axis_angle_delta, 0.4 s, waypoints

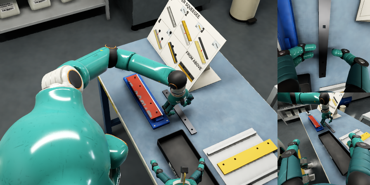R 335 -46 242, 24 86 -45, 96 -26 2, 126, tips 0 -75 146, 12 74 147, -12 74 147. L 475 306 24, 17 12 -98, 96 19 19, 40, tips 0 28 130, 12 -26 130, -12 -33 132. Base. Camera 114 -440 1120, 15 62 -77, 97 -23 1

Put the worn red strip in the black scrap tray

right position: 0.0 0.0 0.0
left position: 0.0 -0.1 2.4; gripper: 3.7; thumb: 0.0 0.0 0.0; index: 0.0 0.0 0.0; middle: 0.0 0.6 -0.1
